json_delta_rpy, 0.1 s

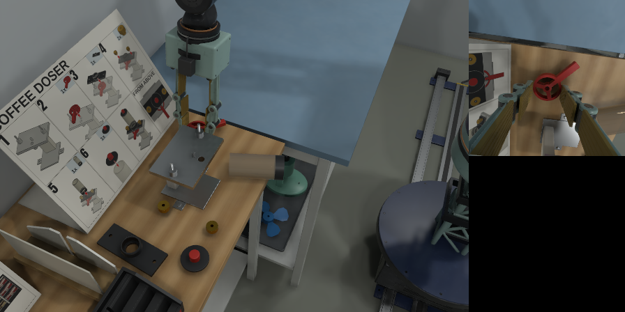R 765 373 849, 0 17 -98, -100 1 0, 56. Camera 368 1021 1629, 27 -58 -77, -91 -41 0

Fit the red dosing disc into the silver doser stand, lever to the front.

{"arm": {"position": {"x": 0.7, "y": -3.9, "z": 21.6}, "rotation": {"roll": -0.6, "pitch": 0.1, "yaw": -2.9}, "grip": 0.26}}
